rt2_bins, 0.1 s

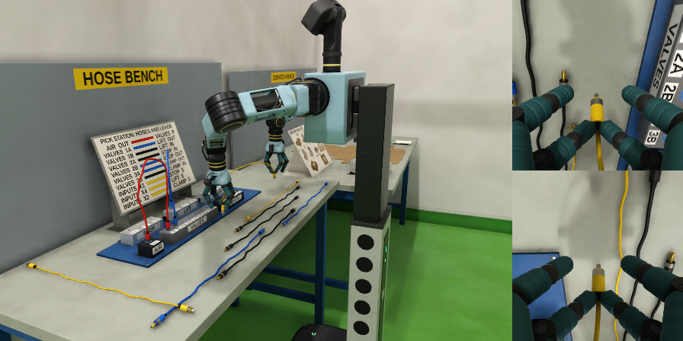R 375 -245 113, 0 4 -100, -100 1 0, 40, tips 19 -29 131, 19 28 131, -19 10 131, -19 -9 131. L 373 243 106, 1 -10 -100, 100 7 0, 41, tips 19 29 131, 19 -28 131, -19 -9 131, -19 9 131. Base. Camera -333 1390 574, 43 -87 -25, -90 -44 -2

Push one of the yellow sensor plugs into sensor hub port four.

0 130 133 140 123 128 125 164 128 128 128 128 128 128 128 128 128 128 128 128 132 124 135 124 128 148 162 128 128 128 128 128 128 128 128 128 128 128 128 128 128 128
